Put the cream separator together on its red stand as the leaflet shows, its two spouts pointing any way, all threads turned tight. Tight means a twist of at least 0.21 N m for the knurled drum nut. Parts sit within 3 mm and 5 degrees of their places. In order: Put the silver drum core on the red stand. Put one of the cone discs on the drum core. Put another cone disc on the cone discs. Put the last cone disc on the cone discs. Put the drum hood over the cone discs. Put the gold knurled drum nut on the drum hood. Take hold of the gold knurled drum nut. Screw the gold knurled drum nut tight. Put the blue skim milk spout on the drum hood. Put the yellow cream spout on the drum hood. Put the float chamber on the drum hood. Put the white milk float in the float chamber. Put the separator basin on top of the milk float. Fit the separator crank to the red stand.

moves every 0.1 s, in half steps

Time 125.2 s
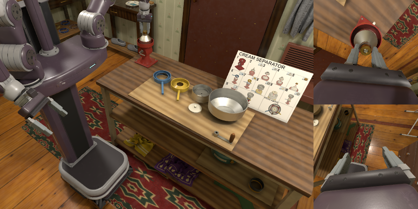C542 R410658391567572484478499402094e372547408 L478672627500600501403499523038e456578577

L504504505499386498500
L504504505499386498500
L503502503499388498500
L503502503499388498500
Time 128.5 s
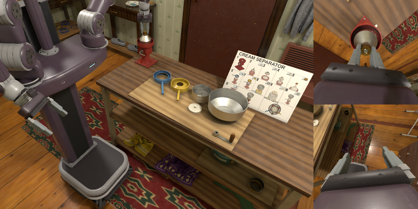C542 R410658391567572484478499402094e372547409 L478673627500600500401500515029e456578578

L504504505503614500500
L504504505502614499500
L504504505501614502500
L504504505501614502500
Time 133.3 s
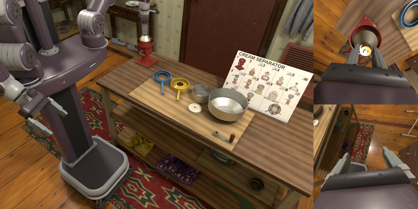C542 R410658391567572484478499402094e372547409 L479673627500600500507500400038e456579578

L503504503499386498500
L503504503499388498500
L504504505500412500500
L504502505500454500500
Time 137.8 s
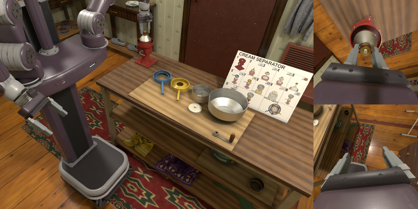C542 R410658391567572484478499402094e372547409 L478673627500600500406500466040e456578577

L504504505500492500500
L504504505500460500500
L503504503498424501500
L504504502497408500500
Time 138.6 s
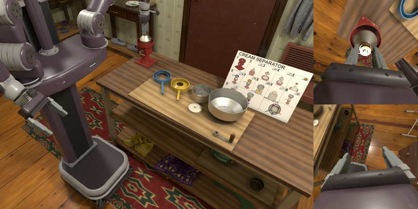C542 R410658391567572484478499402094e372547409 L478673627500600500487500401040e456579577

L503504503499410498500
L503504503500442500500
L503504503500478500500
hold
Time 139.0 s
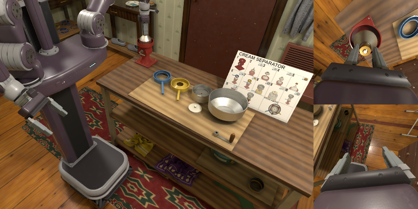C542 R410658391567572484478499402094e372547409 L478673627500600500521500402040e456579577

hold
L503484503502494493500
L503464503504488486500
L500460497506486476500
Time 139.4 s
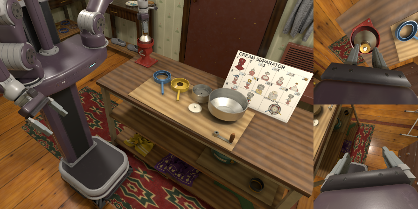C542 R410658391567572484478499402094e372547409 L479668627507600502526500404040e454574576

L498468491509488471500
L497476490508490472500
L495482491506492476500
L499492496504496486500
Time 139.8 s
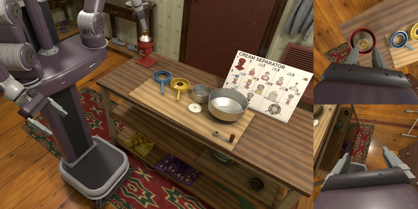C542 R410658391567572484478499402094e372547409 L477663624525596510533501406040e447565571

hold
hold
hold
hold
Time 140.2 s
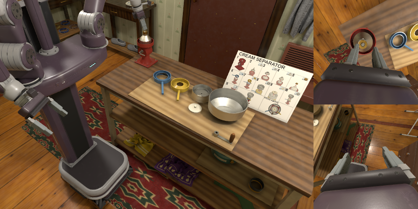C542 R410658391567572484478499402094e372547409 L477663624526596510533501406040e447564571

L503502503 B505496503
B513488509
B523479515
B532471520
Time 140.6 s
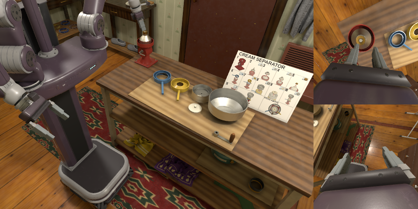C542 R414657384568572486481499402094e375547402 L475663619525596510536500407040e446564566

R506506495 B540465525
B545461529
B549458531
B549457532
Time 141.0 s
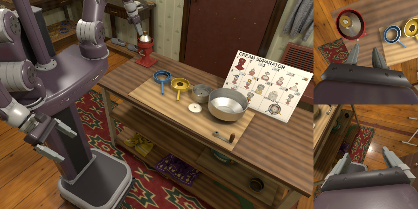C542 R430658361568572492489499401094e389547378 L471663601524596512544500410040e446564547

B549458532
B546461529
B541464526
B534470522
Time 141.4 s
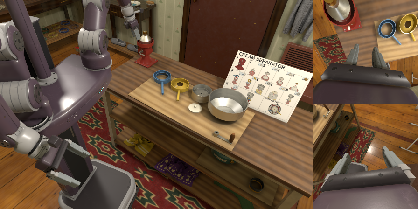C542 R447658341569573498498500400094e405547354 L468662583523596515551501414040e447564528

B525477517
B516486510
L498506510499500498500
hold
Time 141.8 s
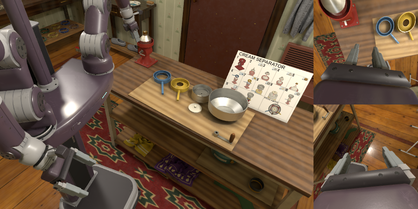C542 R453658336569573500500500400094e412547346 L467663578523596515553501415040e449565520

hold
hold
hold
hold
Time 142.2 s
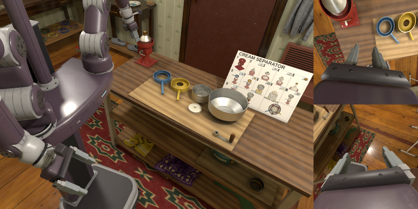C542 R452658336569572500500499400094e411547345 L467663579523596515553500415040e448564520

hold
hold
hold
hold
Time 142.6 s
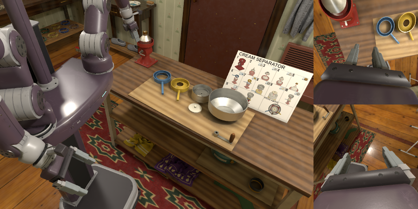C542 R452658337569572499500499400094e411547345 L467663579523596515553500415040e448564520

L504506502
L516518497503500497500
L531532490506500492500
L547550484512500487500
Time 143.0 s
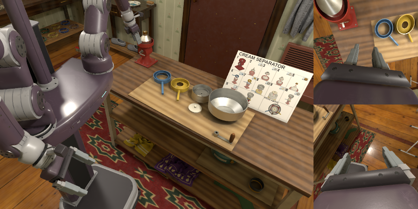C542 R452658336569572500500499400094e411547345 L471667577527595518553501415040e449565520

L558564479514502483500
L566574473516502481500
L569576473517500480500
L568576471516500479500
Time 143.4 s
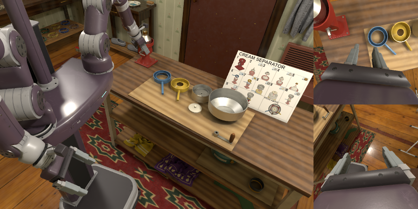C542 R452658337569573499500499400094e411547345 L485682571539587528553504415040e454575518

L568574471515502477469
R503502503 L569574470515502477500
L570574472513502476500
Re497504481 L572574470513502476500e512584458
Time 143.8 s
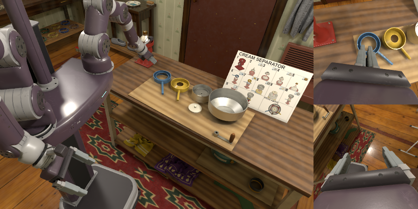C542 R452658336569573500500499400094e411547345 L499697565553577535552503415009e457594510

L571572469513502476500
Re497506481 L569572470512502474500e523572483
L568566471510502475500
L556556476509502479500
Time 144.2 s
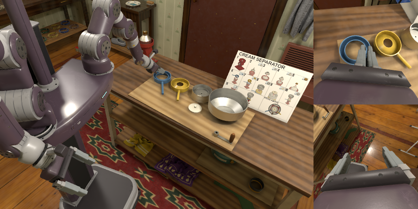C542 R452658336569573500500499400094e411547345 L512709559564566540551501414009e462612508

L543540482507502484500
L525524489504502489500
L512512498
L504506502502500499500
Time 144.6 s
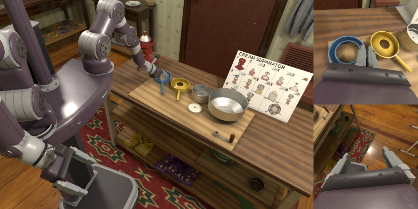C542 R452658336569573500500499400094e411547345 L518714556569559541551500414009e464620506

hold
hold
L503504503
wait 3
L510518505
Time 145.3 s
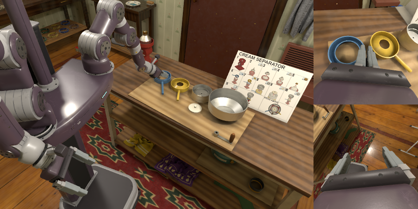C542 R452658336569572500500499400094e411547345 L518714556569559541551500414009e464620506

L516532507499500498500
L515538508
L511534507
L507530505
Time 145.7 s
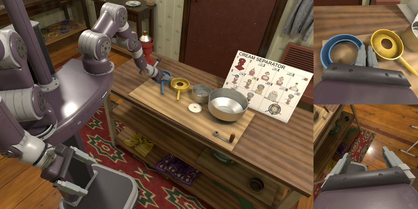C542 R452658337569573500500499400094e411547345 L521720557570559541551500414009e466627507

L503526503
L500516503
hold
hold
L501506504500500500491
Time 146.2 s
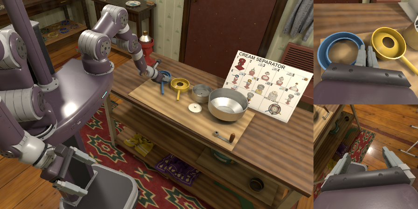C542 R452658336569573500500499400094e411547345 L521723557570559541551500414009e466629507

hold
hold
L501506502
hold
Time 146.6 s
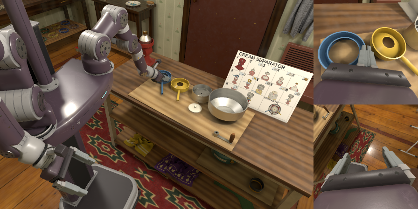C542 R452658336569572500500499400094e411547345 L521723557570559541551500414002e466630507

hold
L501484504
L501460507
L497436518
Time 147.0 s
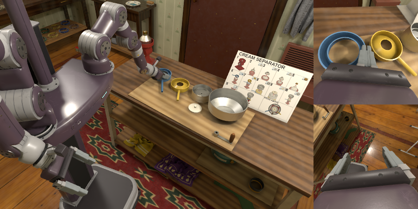C542 R452658337569573499500499400094e411547345 L521717557570559541551500414002e466625506

L492424528500498500500
L484416546500492500500
L478418558500488500500
L476418568500486500500
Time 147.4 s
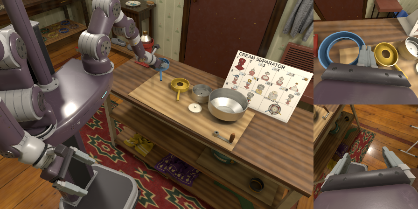C542 R452658336569572499500499400094e411547345 L516699566567559546556500417002e464611508

L476418570500486500500
L474418572500486500500
L473418570500488500500
L473418570500488500500
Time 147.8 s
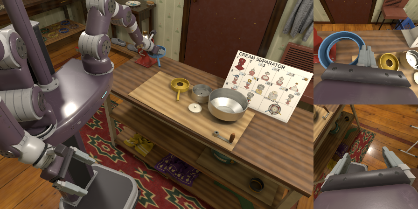C542 R452658336569572500500499400094e411547345 L510682579563559551564500423002e460598510

L474416572500486500500
L474418572500486500500
L473422573500488500500
L468436580500488500500
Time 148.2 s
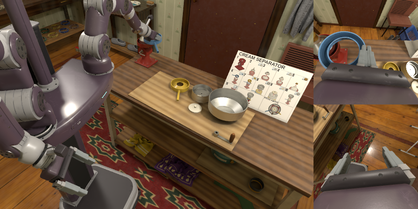C542 R452658336569572500500499400094e411547345 L504665594558559557571499429002e458587514

L465448588500486500500
L461470599501484502500
L461488599501484502500
L468500585500486500500
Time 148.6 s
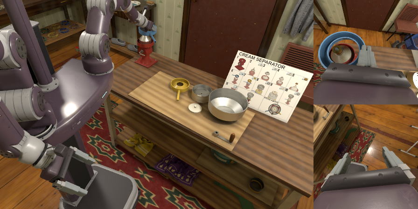C542 R452658337569572500500499400094e411547345 L497659610552559562577500436002e456585523

L476502565502490499500
L487502540
L494500521
hold
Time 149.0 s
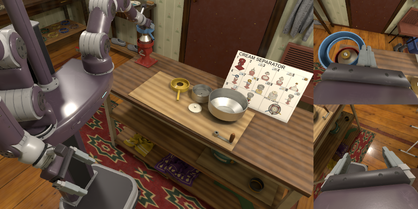C542 R452658337569572500500499400094e411547345 L493659619549558564580499439002e454588528

hold
hold
hold
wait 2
L499524508500500503500
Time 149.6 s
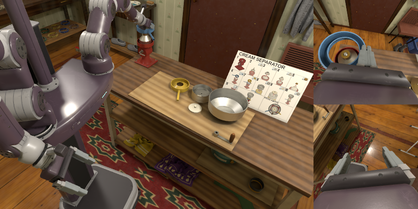C542 R452658337569572500500499400094e411547345 L493659619549558564580500439002e454588528

L496546511501498504500
L498562513502498506500
L499566511505500506500
L501566507505500506500
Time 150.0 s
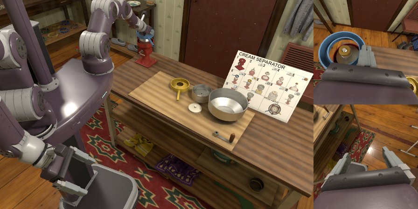C542 R452658337569572500500499400094e411547345 L492672620547559566580504440002e455598529

L501560507504500505500
L502546506
L502530506
L502520506
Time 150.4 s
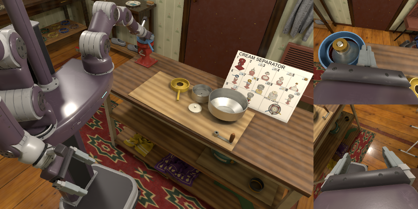C542 R452658337569572500500499400094e411547345 L492680620546559567580506440002e455606529

L504516505
L505510503
L505506503
L505506506496500498500
